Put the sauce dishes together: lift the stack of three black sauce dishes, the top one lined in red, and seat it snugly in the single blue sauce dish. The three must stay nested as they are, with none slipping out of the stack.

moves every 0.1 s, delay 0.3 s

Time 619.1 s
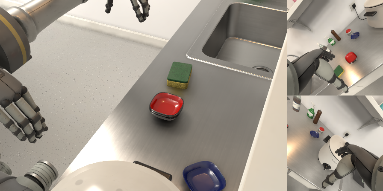C542 R447598343500600500590500457081t513490603i518589604m503590605r489590602l476588586e396571281 L487602440500600500410500543081t513510603i518411604m503411605r489410602l476412586e446613504

hold
Lt500501500i500498500
Lt500507497i500492496m500495498r500498499
Lt500514493i500488493m500490494r500492496l499496497
Lt499517489i500483489m500483488r500486492l499491493
Lt500514489i500485489r500485490l498485486
Lt500508493i500489491m500491493l499487488
Lt500504495m500494495r500494495
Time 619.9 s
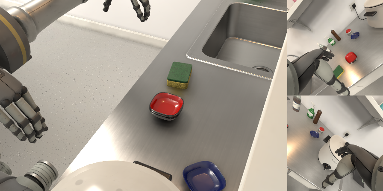C542 R447598343500600500590500457081t513490603i518589604m503590605r489590602l476588586e396571281 L487602440500600500410500543081t513523597i518402600m503401599r489402598l476410584e446613504

Li500497496m500496497r500495495
Lt499500499i500499499l497497496
Lt489492507i501504505r500498498l498507507
Lt491485511i501507506l500507507
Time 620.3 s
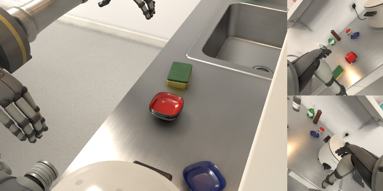C542 R447598343500600500590500457081t513490603i518589604m503590605r489590602l476588586e396571281 L487602440500600500410500543081t512531589i518391591m503390591r489391590l475398574e446613504

Lt492481510i501512507l499507507
Lt498481507i502512507l497511508
Li504513505l496511507
Li504513504l496512507
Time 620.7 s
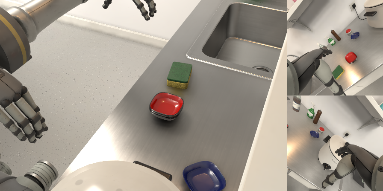C542 R447598343500600500590500457081t513490603i518589604m503590605r489590602l476588586e396571281 L487602440500600500410500543081t503517599i519398597m503389591r489389588l474405581e446613504

Lt500496501i503514504l497512505
Li501514502l498513505
Li499513502l500512504
Li498513501l502512503
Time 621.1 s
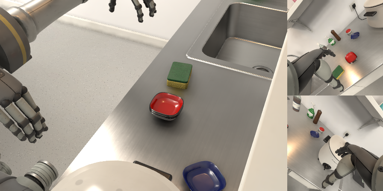C542 R447598343500600500590500457081t513490603i518589604m503590605r489590602l476588586e396571281 L487602440500600500410500543081t503503604i523414603m503389591r489389588l469419590e446613504

Li498513500l504511502
Li498513499l505511501
Li498513498l505511500
L505502495500500501500i498513497l504511499
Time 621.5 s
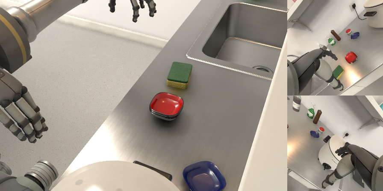C542 R447598343500600500590500457081t513490603i518589604m503590605r489590602l476588586e396571281 L487602440500600500410500543080t502502604i521431605m503389591r489389588l471435594e446613504

L512506487499501502500i499512496l504511499
L520513479498501504500i499512496l504511498
L528519472496501506500i499512495l504510497
L531524469496501506500i498511494l504510496
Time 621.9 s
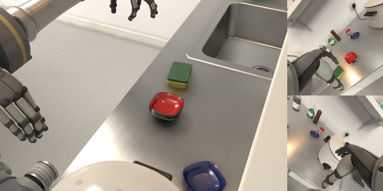C542 R447598343500600500590500457081t513490603i518589604m503590605r489590602l476588586e396571281 L489603438499600500410499544071t502502604i519448602m503389590r489389588l476449594e444608504

L530528470496501506500i498511493l504510495
L528534473496502506500i498510493l504510495
L525539476496502506500i499509492l504509494
L520543480496501506500i499509492l503507495
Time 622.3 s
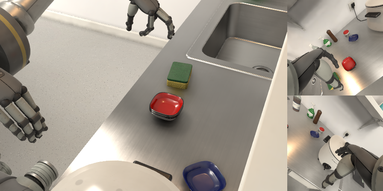C542 R447598343500600500590500456081t513490603i518589604m503590605r489590602l476588586e396571281 L501612425489599495411493546064t503502604i518462595m503389590r489389588l482462589e442589501

L515546485496501506500i499506493l502504496
L509542491496501505500i500504494l501503497
L505533496497501504500l500502497
L502520499i500501496l500502497
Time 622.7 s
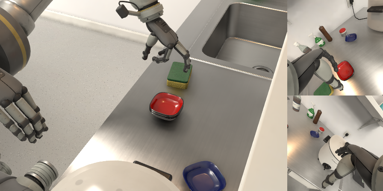C542 R447598343500600500590500457081t513490603i518589604m503590605r489590602l476588586e396571281 L510630417480597491413487548059t503502604i516474585m503389590r489389588l486472583e450585495

L500508500500500501500i500500496l500501497
Li500500496l500501497
L500500500i500500496l501501497
Li500499498l500500498
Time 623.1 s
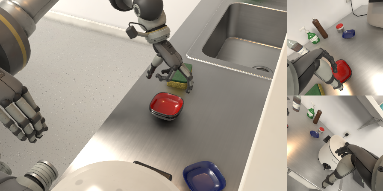C542 R447598343500600500590500457081t513490603i518589604m503590605r489590602l476588586e396571281 L511640416476596488414484549058t503502604i516475579m503389590r489389588l486474579e452587494

Li500500496
Li500500496l500502496
Li500500496
Li500500496l501502496
Li500499496l500501497
Li500499496l500500497
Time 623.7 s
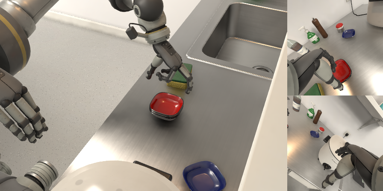C542 R447598343500600500590500457081t513490603i518589604m503590605r489590602l476588586e396571281 L511640416476596488414484549058t503502604i516475572m503389590r489389588l487476574e452587494

Li500499497l500500497
Li500499497l500500497
Li500499497l500500497
Li500499497l500500497
Li500498497l500500497
Li500498497l500500497
Li500498497l500500497
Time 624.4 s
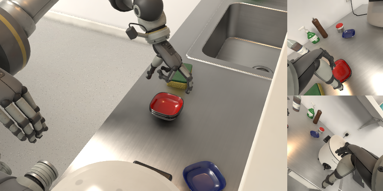C542 R447598343500600500590500457081t513490603i518589604m503590605r489590602l476588586e396571281 L511640416476596488414484549059t503502604i516473564m503389590r489389588l487477566e452587494

L500509500i501498497l499500497
L501523500i501498497l499500497
L501533500i501498497l499499497
L500536500i500498497l500499497
L499532500i500498497l500499497
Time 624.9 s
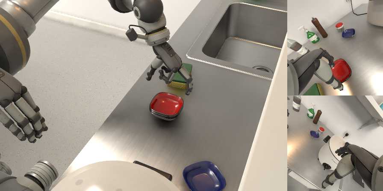C542 R447598343500600500590500457081t513490603i518589604m503590605r489590602l476588586e396571281 L511644416476596489414484549061t503502604i517470559m503389590r489389588l487477561e453588494

L498526501i500498497l500499497
L498519501i500498498l499499497
L498512501i500498498l499499497
L499507501l499499497
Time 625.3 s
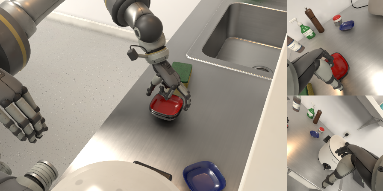C542 R447598343500600500590500457081t513490603i518589604m503590605r489590602l476588586e396571281 L511658416476596489414484549062t503502604i517467555m503389590r489389588l486476557e455591493

Ll499499497
Ll499499497
Ll499498497
hold
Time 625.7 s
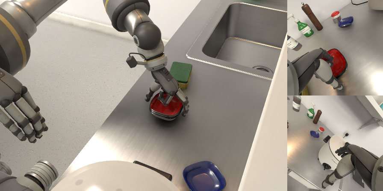C542 R447598343500600500590500457081t513490603i518589604m503590605r489590602l476588586e396571281 L510661416476596488414484549063t503502604i517465553m503389590r489389588l485474553e456593493

Lt503489500l499498498
Lt504480501l499498498
Lt504479500l499498498
Lt503483499l499498498
Lt504482497l499498498
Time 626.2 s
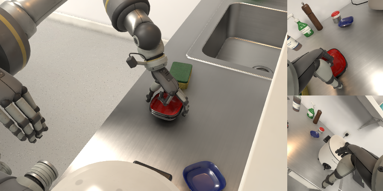C542 R447598343500600500590500457081t513490603i518589604m503590605r489590602l476588586e396571281 L510661416476596488414484549053t505493605i517465553m503389590r489389588l484471549e456593493

Lt506481497l499498498
Lt506479496
Lt506479495
Lt504480495
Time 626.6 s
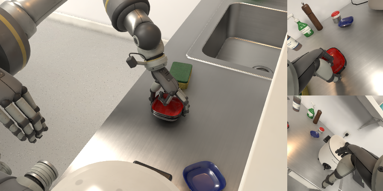C542 R448598343500600500590500457081t513490603i518589604m503590605r489590602l476588586e396571281 L510661416476596489414484549041t510480605i517465553m503388590r489386585l482469546e456593493

Lt501483495
hold
hold
L500497500
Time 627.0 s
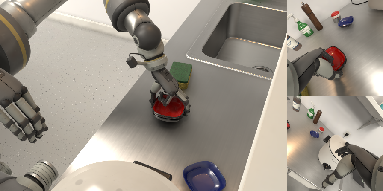C542 R448598343500600500590500457081t513490603i518589604m503590605r489590602l476588586e396571281 L510661416476596489414484549038t517476605i517465553m502385588r488385584l482468546e456593493

L500493500
L500489500
L499487500
L499491500
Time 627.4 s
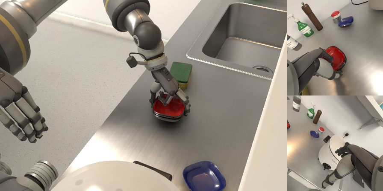C542 R448598343500600500590500457081t513490603i518589604m503590605r489590602l476588586e396571281 L510660416476596489414484549038t517476605i517465553m502385588r488385584l482468546e455592493

L500496500
hold
hold
hold
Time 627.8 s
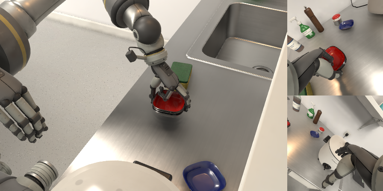C542 R448598343500600500590500457081t513490603i518589604m503590605r489590602l476588586e396571281 L510657416476596489414484549038t517476605i517465553m502385588r488385584l482468546e454592494

L503494494500504500500
L506489487500508500500
L510485477500512499500
L512485469500515499500
L514486464500517499500
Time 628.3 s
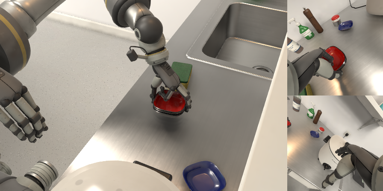C542 R448598343500600500590500457081t513490603i518589604m503590605r489590602l476588586e396571281 L511655414475596490417484554038t517476605i517465553m502385588r488385584l482468546e456589491

L515488463500517499500
L515490463500517499500
L515492463500517500500
L515494462499517500500
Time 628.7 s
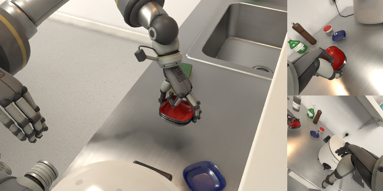C542 R448598343500600500590500457081t513490603i518589604m503590605r489590602l476588586e396571281 L517649400474597497432484572038t517476605i517465553m502385588r488385584l482468546e466584478

L515495462499517499500
L515496463500517499500
L515497462500518499500
L515501462500518499500e519523456
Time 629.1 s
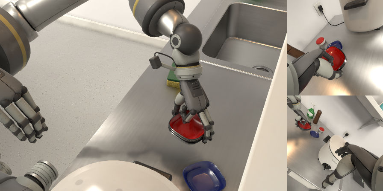C542 R448599343500600500590500456081t513490603i518589604m503590605r489590602l476588586e396571281 L524646384474597503453484587038t517476605i517465553m502385588r488385584l482468546e476585461

L514505464499516499500e517529459
L510510475499512499500e512524468
L506510485500509499500
L502505494500505499500
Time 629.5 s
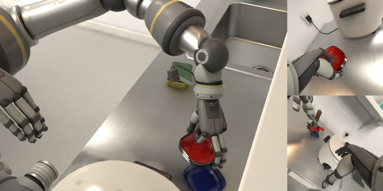C542 R448599343500600500590500457081t513490603i518589604m503590605r489590602l476588586e396571281 L530647368476597510477484596038t517476605i517465553m502385588r488385584l482468546e484594442

hold
hold
L501508500
L501516500499500499500
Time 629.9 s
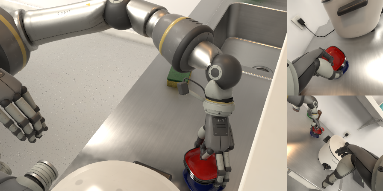C542 R447598343500600500590500456081t513490603i518589604m503590605r489590602l476588586e396571281 L531650364478597512485485598038t517476605i517465553m502385588r488385584l482468546e486598436

L501519500
L501516501500500499500
L500510500
L499505500
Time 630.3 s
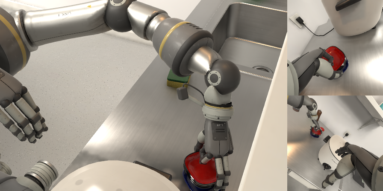C542 R448599343500600500590500456081t513490603i518589604m503590605r489590602l476588586e396571281 L532656364479597511485485598038t517476605i517465553m502385588r488385584l482468546e486600437

L500502500
L500501500
L500500500
hold
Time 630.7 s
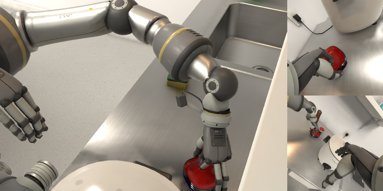C542 R447598343500600500590500457081t513490603i518589604m503590605r489590602l476588586e396571281 L532659364480597512485485598038t517476605i517465553m502385588r488385584l482468546e486602437

Lt499506501m500500501r500500501
Lt497516502m500500501r500500501
Lt497519502m500501500r500501500
Lt497517500
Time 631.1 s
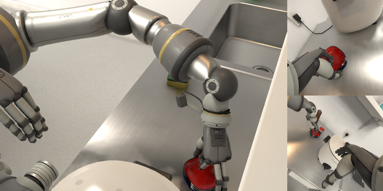C542 R448598343500600500590500457081t513490603i518589604m503590605r489590602l476588586e396571281 L532659364479597512485485598039t517477605i517465553m502385588r488384584l482468546e486602437

Lt499508500r500500499
Lt501500500
Lt501496500
hold
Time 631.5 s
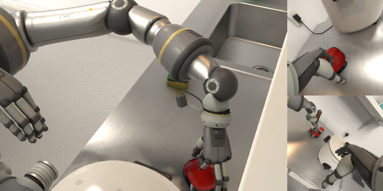C542 R448598343500600500590500457081t513490603i518589604m503590605r489590602l476588586e396571281 L532659364479597512485485598059t513497607i517465553m502385588r488385584l482468546e486602437

L500500500t500498500
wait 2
L500499497e501505498
L500496494e502509497
L501486494t500503500e501505497
L500475497t499507499m500499500e500497499
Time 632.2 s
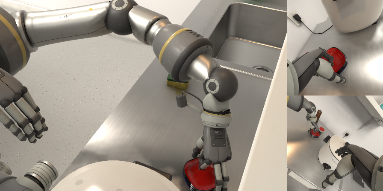C542 R448598343500600500590500457081t513490603i518589604m503590605r489590602l476588586e396571281 L532659364479597512485485598055t514493607i517465553m502385588r488385584l482468546e486602437

L496459500t498508498e498486503
L491451504t498507498
L486451508t499505498
L483459510t499504499
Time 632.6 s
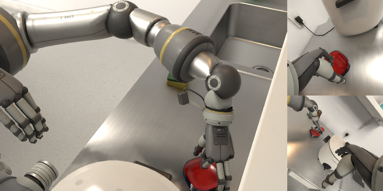C542 R448599343500600500590500457081t513490603i518589604m503590605r489590602l476588586e396571281 L532651362479597512485485598059t514497606i517465553m502385588r488385584l482468546e486601436

L488476507
L495492502
hold
hold
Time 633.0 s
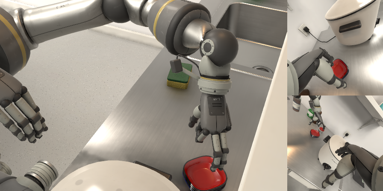C542 R447598343500600500590500457081t513490603i518589604m503590605r489590602l476588586e396571281 L526632365480597511485485598066t512503604i517465553m502385588r488385584l482468546e484593442

hold
hold
L500500500
hold
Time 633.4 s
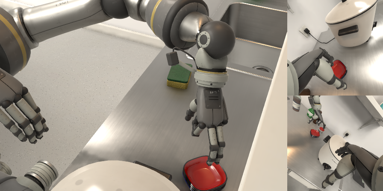C542 R448599343500600500590500457081t513490603i518589604m503590605r489590602l476588586e396571281 L526632365479597512485485598067t512504604i517465553m502385588r488385584l482468546e484593442

hold
hold
hold
hold
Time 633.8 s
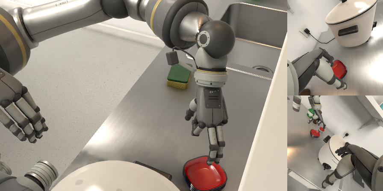C542 R448599343500600500590500457081t513490603i518589604m503590605r489590602l476588586e396571281 L526632365479597512485485598067t512504604i517465553m502385588r488385584l482468546e484593442

hold
hold
hold
hold
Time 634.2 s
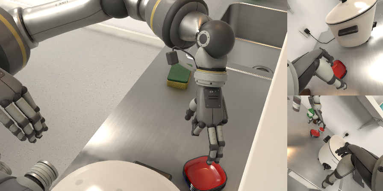C542 R448598343500600500590500457081t513490603i518589604m503590605r489590602l476588586e396571281 L526631365480597512485485598067t512504604i517465553m502385588r488385584l482468546e484593442

hold
hold
hold
hold
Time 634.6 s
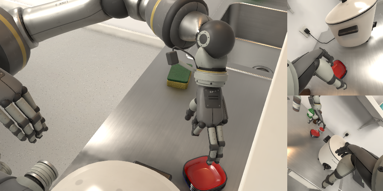C542 R447598343500600500590500457081t513490603i518589604m503590605r489590602l476588586e396571281 L526631365480597512485485598067t512504604i517465553m502385588r488385584l482468546e484593442

done
